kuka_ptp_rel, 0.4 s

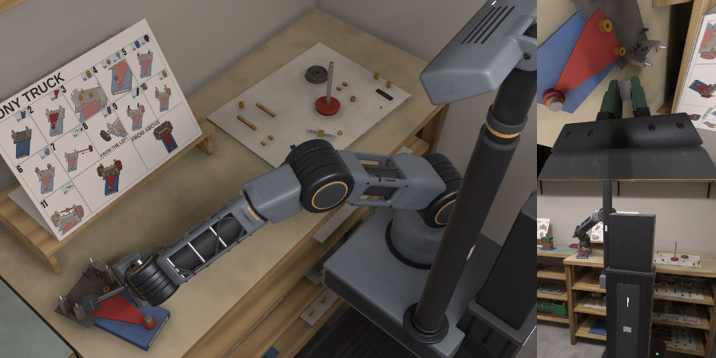R joints -65 53 69 -49 53 7, 430 511 90, 65 -5 -76, 76 -5 65, 17. Torso joints 505. Base. Camera -237 817 1186, 44 -48 -76, -73 -68 0

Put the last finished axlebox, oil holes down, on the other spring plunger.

PTP_REL {A1 -0.14, A2 1.71, A3 -3.63, A4 -2.47, A5 -2.21, A6 -23.29}
GRIP(0.4)
